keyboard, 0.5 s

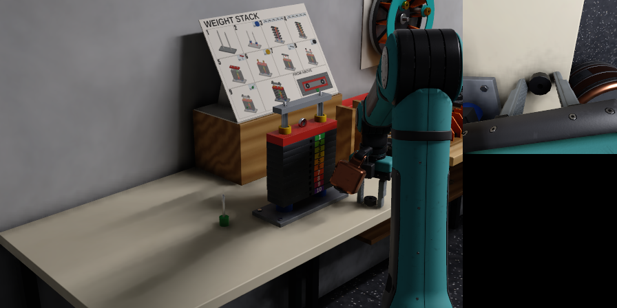R 338 704 1504, 0 100 0, 83 0 -55, 44. Camera 719, -1 35 94, 100 3 0

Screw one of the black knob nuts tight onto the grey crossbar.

> x44
